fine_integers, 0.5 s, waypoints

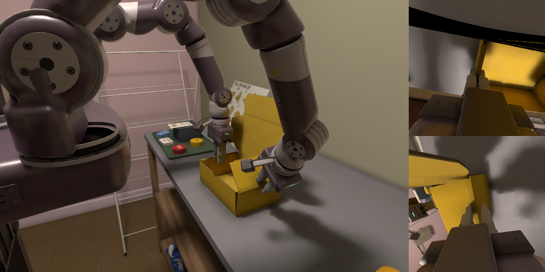R 470 -140 944, 18 60 -78, -6 -78 -62, 22. L 490 101 919, -1 1 -100, -8 -100 0, 8. Base. Camera 59 -542 1272, 47 82 -33, 86 -51 -3
47034,-14047,94355,-24710,1549,-2044,2220,49020,10093,91885,-31341,1209,155,844,0,0,0

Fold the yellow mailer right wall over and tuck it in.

47087,-12636,93793,-24665,1532,-2041,2226,48985,10067,91809,-31354,1216,170,47,1,1,2
